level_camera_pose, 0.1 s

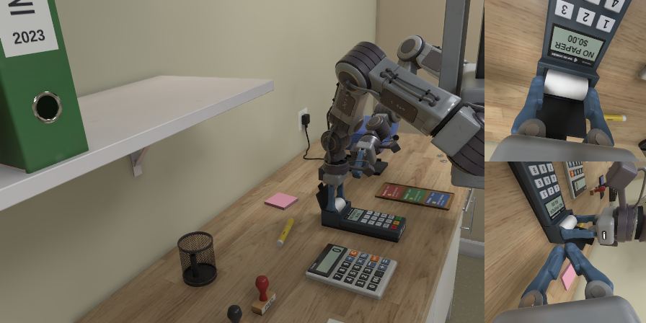R 292 496 1110, -53 50 -68, -31 -86 -39, 0. L 215 539 1028, 0 100 0, -54 0 -84, 55. Base. Camera 603, -3 36 93, 100 8 0
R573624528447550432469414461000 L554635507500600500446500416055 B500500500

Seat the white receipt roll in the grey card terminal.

L554635507500600500446500416070
